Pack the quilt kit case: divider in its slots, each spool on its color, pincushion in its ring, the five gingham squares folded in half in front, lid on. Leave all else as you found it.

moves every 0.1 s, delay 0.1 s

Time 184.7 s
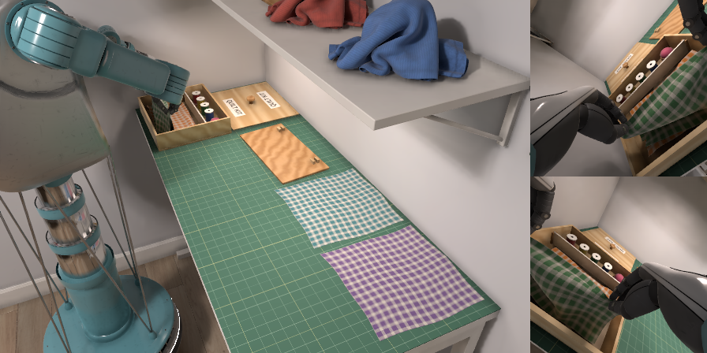C536 R413668575500599511591496540000t515541624i522554625m504554624e435612503 L391666621500599511409504460000t516459623i521445624m504446625e305633577

R494493497 L492486496
R494493497 L492487495
R493493497 L491488495
R493494497 L489489495
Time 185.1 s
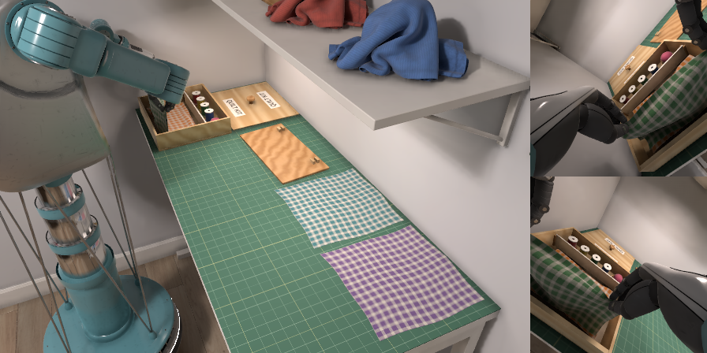C536 R410665574500599511591496540000t515541624i522554625m504554624e434612503 L388660620500599512409505460000t516459623i521444624m504446625e302632578

R492494497 L489490495
R493495497 L490492495
R494496497 L492493496
L495496498
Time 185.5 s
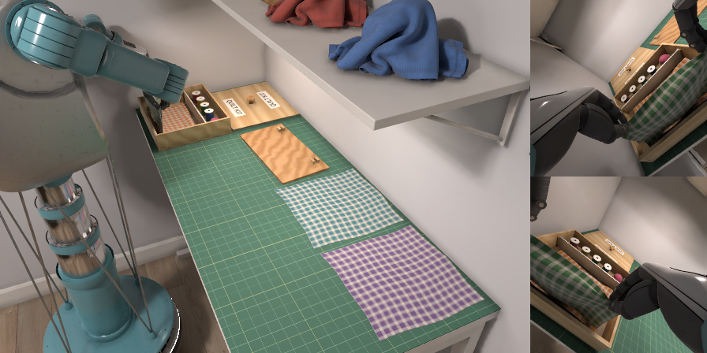C536 R407663573500599511591496540000t515541624i522554625m504554624e434612504 L383656618500599512409505460000t516459623i521444624m504446625e298631577

L498499499
R500500500
hold
hold
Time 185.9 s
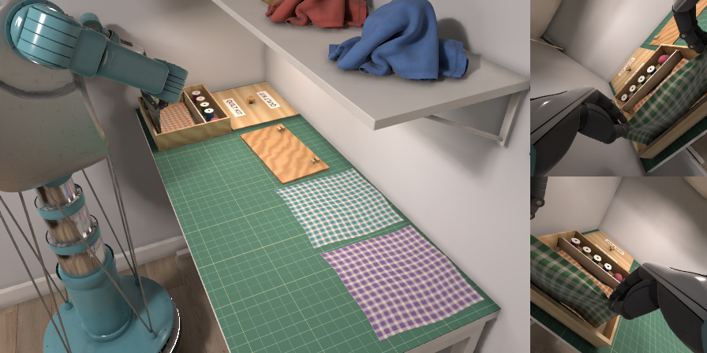C536 R406662573500599511591496540000t515541624i522554625m504554624e433612504 L383655617500599511409505460000t516459623i521444624m504446625e297631577

hold
hold
hold
hold
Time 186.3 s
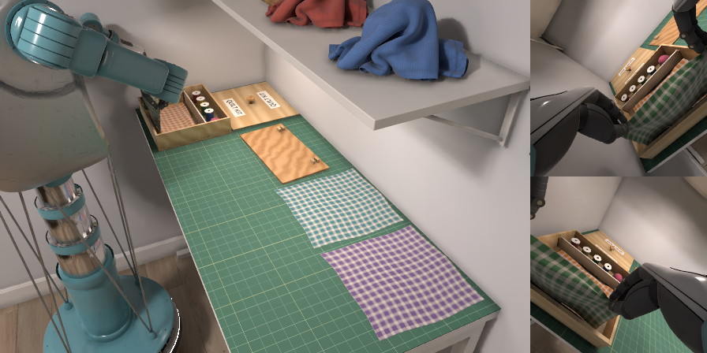C536 R406662573500599511591496540000t515541624i522554625m504554624e433612504 L383655617500599511409505460000t516459623i521444624m504446625e297631577

hold
L500501500
R501502500 L501506500
R502504501500500499500 L503511501500501499500
R504506502 L506512503
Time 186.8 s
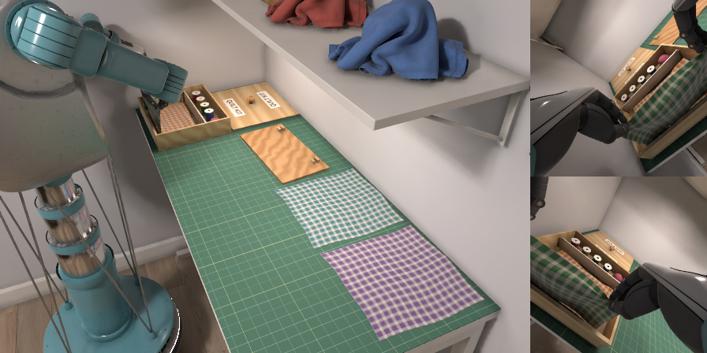C536 R407663573500599511591496540000t515541624i522554625m504554624e433612504 L383657617500599511409505460000t516459623i521444624m504446625e297631577

R506506503 L509511505
R509506503 L511509506
R509506504 L512508506
R509506505 L513508506
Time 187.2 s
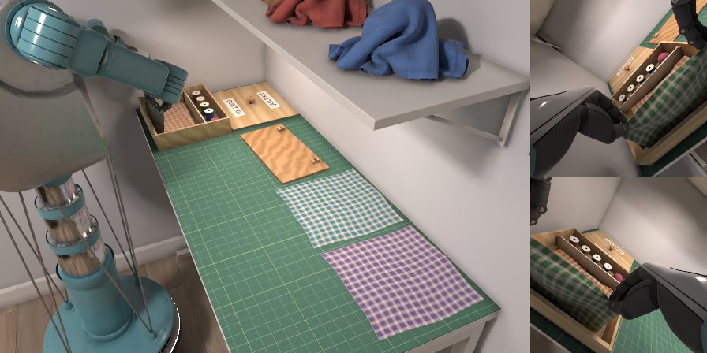C536 R410665574501599511591495540000t515541624i522554625m504554624e434612503 L387661619501599511408505460000t516459623i521444624m504446625e301632577

R509506505 L513508506
R509507504501500499500 L512509506500500499500
R509508503 L511510505
R509508503501500498500 L510511505501500498500
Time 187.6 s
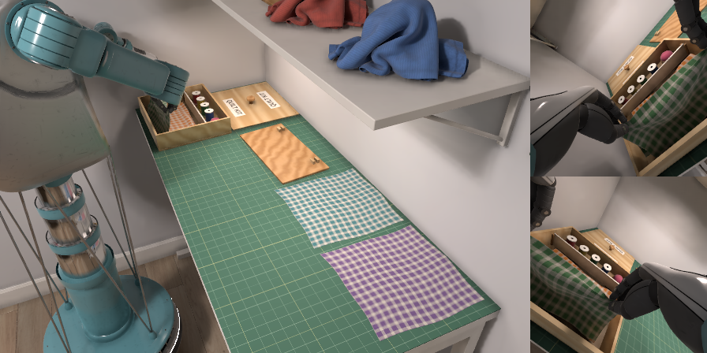C536 R413668575502599511591494540000t515541624i522554625m504554624e434613502 L392665621501599511408506460000t516459623i521444624m504446625e306633578

R509508504501501498500 L509511505
R508508504 L509512504501500498500
R507507503501500499500 L509510504
R505504502 L506506503501500499500
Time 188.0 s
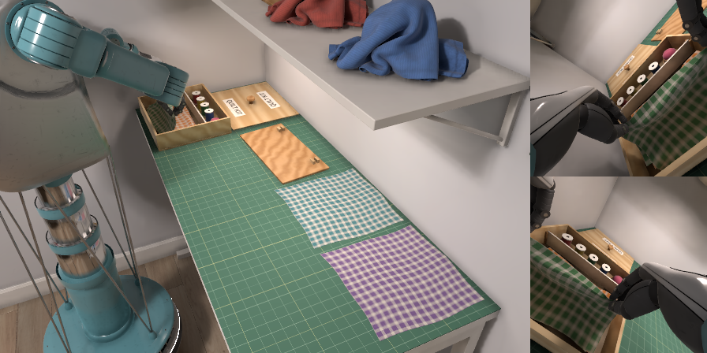C536 R417671577504599512592492539000t515541624i522554625m504554624e434613502 L396670623504599512408508461000t516459623i521444624m504446625e309633577

R502502501
hold
hold
hold
R497492499 L497493499499500501500
